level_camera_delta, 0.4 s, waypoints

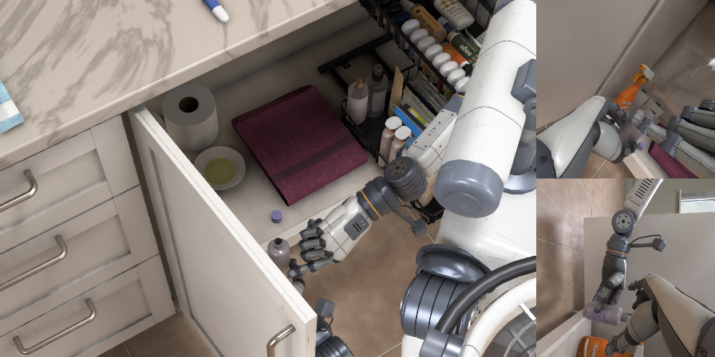R 27 1412 735, -76 62 16, -33 -16 -93, 72, tips 15 -13 123, 15 105 124, 6 44 75, -10 41 66, -21 39 60. L -17 1471 734, 7 28 96, 100 1 -7, 32, tips 14 -23 124, 19 -70 125, 4 -70 125, -13 -67 122, -28 -66 110. Camera 1585, -2 85 53, 100 2 0

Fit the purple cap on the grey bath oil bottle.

R502500503499502499496t500506501i500498501m500500501r500500499l500500500 L500500500500500500485t501457481i501527491m501513495r500506499l500500500
